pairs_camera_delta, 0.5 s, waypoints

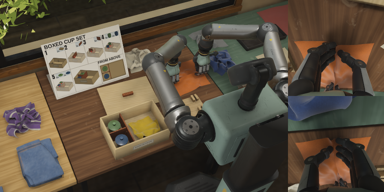R 316 -142 2100, -5 63 77, 43 71 -56, 6, tips 0 -17 145, 23 8 147, 0 7 147, -23 5 147. L 143 -83 2040, -4 63 77, -42 -71 56, 3, tips 0 13 145, 23 -8 147, 0 -8 147, -23 -8 147. Base. Camera 1554, 5 -62 -78

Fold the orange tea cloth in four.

R: position x=+1 y=+4 z=+3 rotation rx=-0.5 ry=+0.2 rz=-0.2 grip=-6 thumb thumb_x=+0 thumb_y=+3 thumb_z=-1 index index_x=+0 index_y=-5 index_z=+0 middle middle_x=+0 middle_y=-6 middle_z=-1 ring ring_x=+0 ring_y=-6 ring_z=+0 | L: position x=+0 y=+1 z=+1 rotation rx=-0.1 ry=+0.1 rz=+0.0 grip=-3 thumb thumb_x=+0 thumb_y=-7 thumb_z=+1 index index_x=+0 index_y=+8 index_z=+0 middle middle_x=+0 middle_y=+7 middle_z=+0 ring ring_x=+0 ring_y=+7 ring_z=+0 | base forward=+0 left=+0 turn_left=+0.0
